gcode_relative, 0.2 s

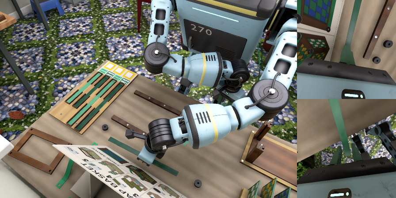R 220 154 8, 0 0 -100, -24 -97 0, 30. L 612 -3 30, 2 -26 -97, -100 -7 0, 0. Base. Camera 881 183 758, -53 -34 -78, -54 84 0

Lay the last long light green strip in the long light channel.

T1 G91 G1 X0.2 Y-0.1 Z-0.5 A0.0 B0.5 C0.0 S14.1
T2 G91 G1 X0.0 Y0.0 Z0.0 A0.0 B0.0 C0.0 S0.4
